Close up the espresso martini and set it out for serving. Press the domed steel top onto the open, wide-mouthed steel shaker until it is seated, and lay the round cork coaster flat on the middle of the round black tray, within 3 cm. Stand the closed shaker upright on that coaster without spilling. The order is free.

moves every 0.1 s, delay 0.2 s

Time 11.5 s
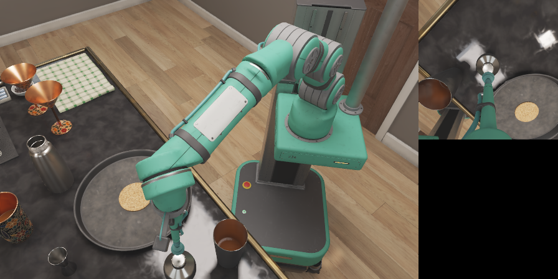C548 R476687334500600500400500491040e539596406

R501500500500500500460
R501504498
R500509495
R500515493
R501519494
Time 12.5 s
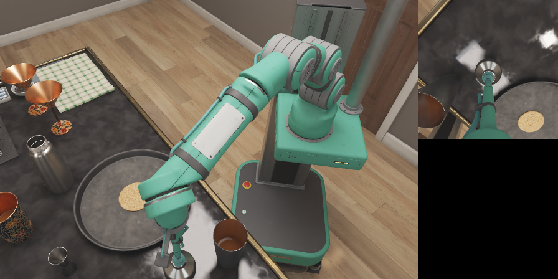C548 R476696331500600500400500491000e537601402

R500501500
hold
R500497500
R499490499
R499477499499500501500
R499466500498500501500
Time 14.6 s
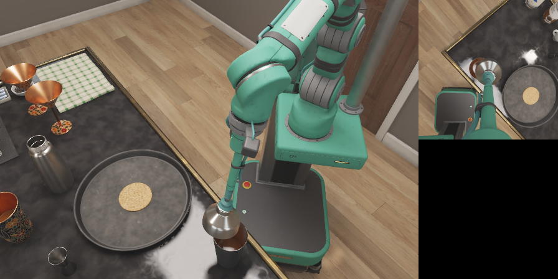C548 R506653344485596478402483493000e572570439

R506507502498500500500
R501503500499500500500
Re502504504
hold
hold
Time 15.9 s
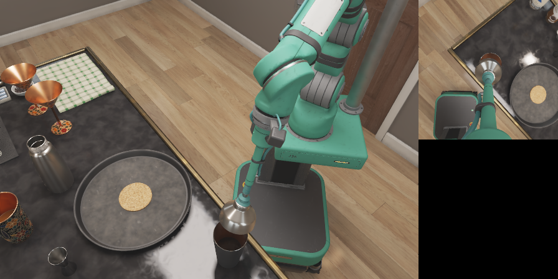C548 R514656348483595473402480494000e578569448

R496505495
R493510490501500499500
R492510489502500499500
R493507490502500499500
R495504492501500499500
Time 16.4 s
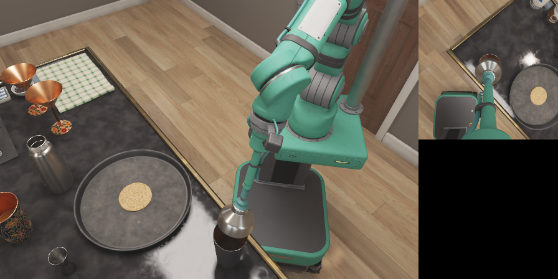C548 R513659346483595474402481494000e577570445

R495503493501500499500
R495501494502500499500
R496501494503500498500
R495502493505500497500
R494502492508500495500
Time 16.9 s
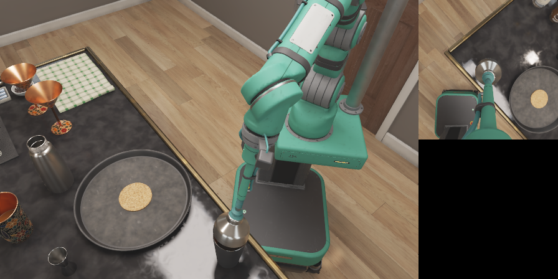C548 R510661342485596477402483493000e572571439

R495503492509500495500
R495503492508500495500
R496504494507500495500
R496505495506500495500
R498505496
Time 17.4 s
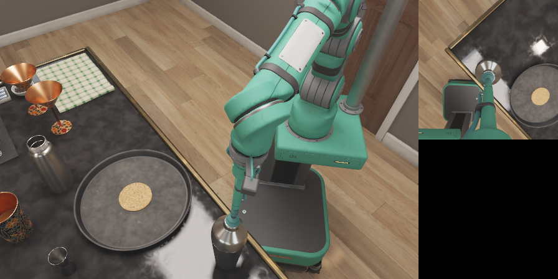C548 R507662338494600493401493492000e562577423

R499505498501500499500
hold
hold
R501502503495496503500
R503499506491492506500
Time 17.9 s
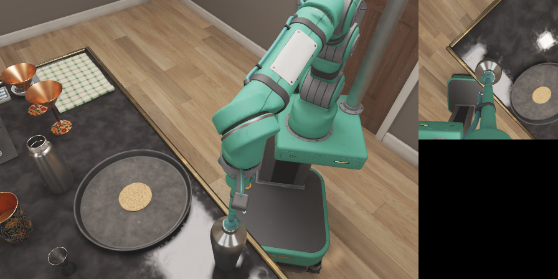C548 R507662337497600497400497491000e560578420

R504498506492488506500
R501498501495487506500
R498501497499491502500
R497502495502497499500
R495503493505500497500
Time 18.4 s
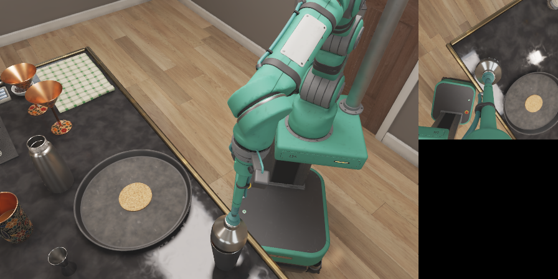C548 R508661339490598485404486476000e567574431

R495502493507500496500
R495503493507500495500
R496503495506500496500
R498502497503500498500
hold
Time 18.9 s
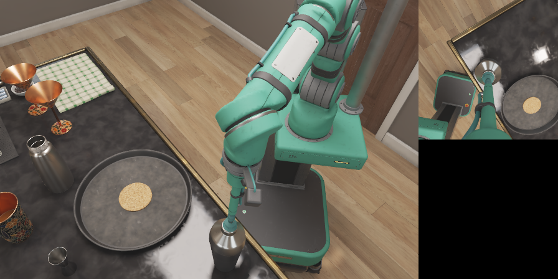C548 R506663336496600494404495473000e561578421

hold
hold
R499502498502500499500
R498505498503500498500
R498509498503500498500
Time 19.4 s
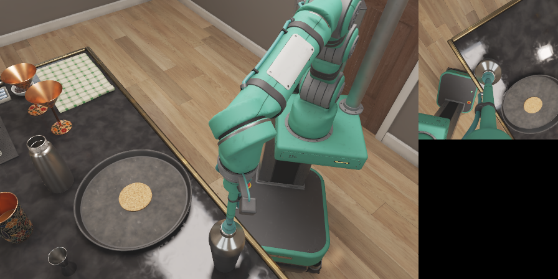C548 R506663336498600497404497472000e559579419

R499510499
R500514499500500500500
R500520499
R500525499
R500528499
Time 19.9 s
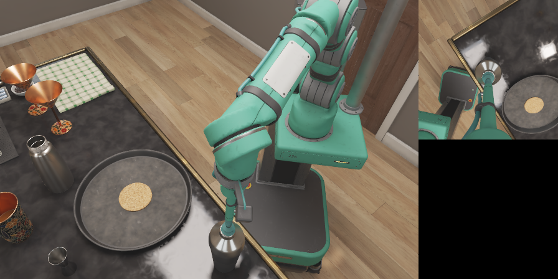C548 R505665335499600499404499472000e558581416

R500525499
hold
hold
hold
R500516500
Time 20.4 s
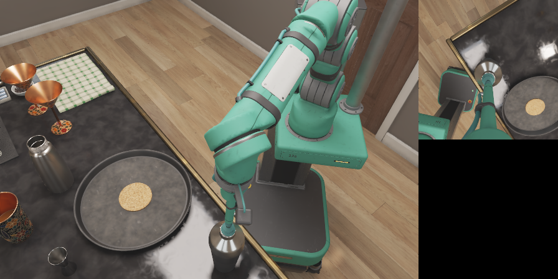C548 R505668335499600499404499472000e557581416

R500513500
R500506500
R500498500
R500490499
R499484499
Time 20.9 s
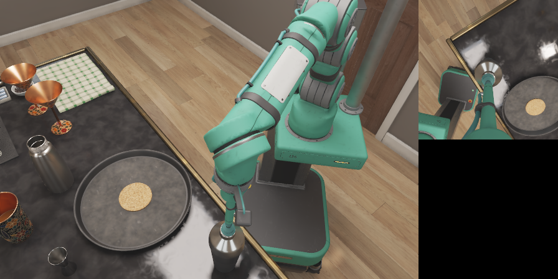C548 R505668335500600500404500472000e557581416

R499485500
R500491500
R500494499
hold
hold
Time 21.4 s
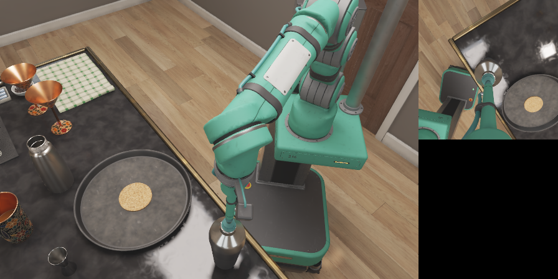C548 R506662335500600500404500472000e558581416

hold
hold
hold
R500499500
hold
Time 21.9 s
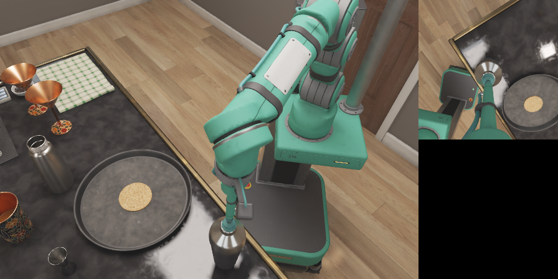C548 R506662335500600500404500472000e558581416

hold
hold
R499495500
R498490500
R494483503
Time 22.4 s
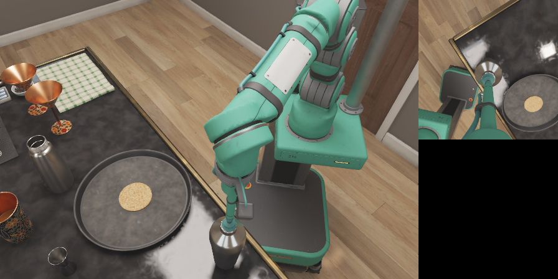C548 R506662336500600500404500472000e558580416

R489478507
R479478514
R470484521
R465491525
R463496527
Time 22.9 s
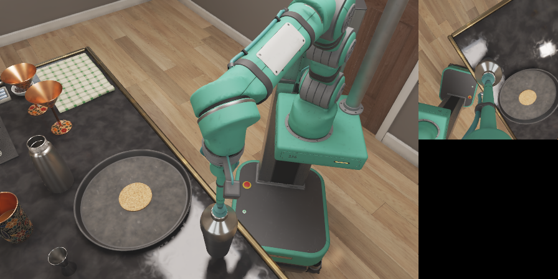C548 R499653341500600500404500472000e556580418

R462499527
R462499526
R462499527
R462498527
R462499527
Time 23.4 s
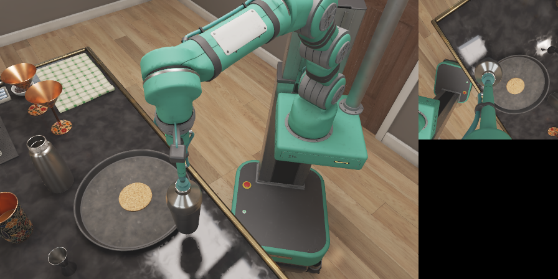C548 R478651356500600500404500472000e548580422

R462500526
R462499526
R462499527
R462502527
R463504526
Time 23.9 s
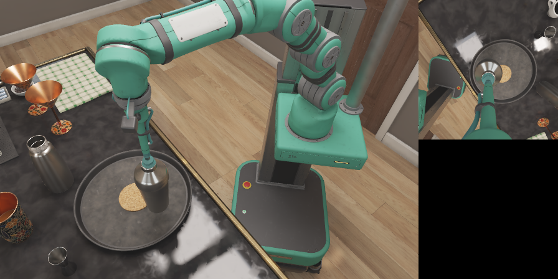C548 R457651371500600499404500472000e537584425

R469511522
R475518517
R485522510
R493522504
R498516501
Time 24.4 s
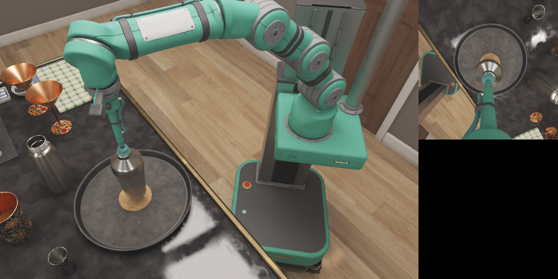C548 R440658384500600500404500472000e525591428

R499509499
R500505499
R500504500
hold
R500504499
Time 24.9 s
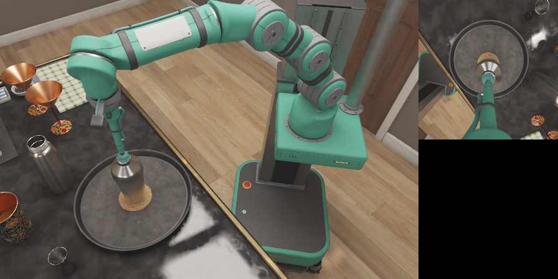C548 R439665384500600500404500472000e525592428

hold
hold
R500504499500500500530
hold
R500502499
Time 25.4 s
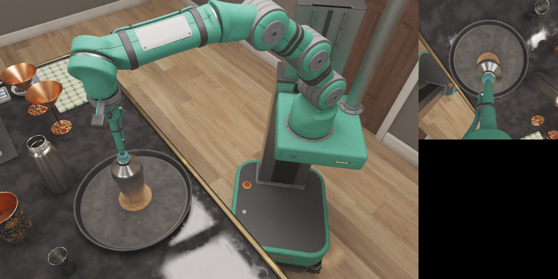C548 R439665384499600499404499472000e525592428

R500499499
R501496500
R501490500
R502481501498500504500
R504473502495500509500
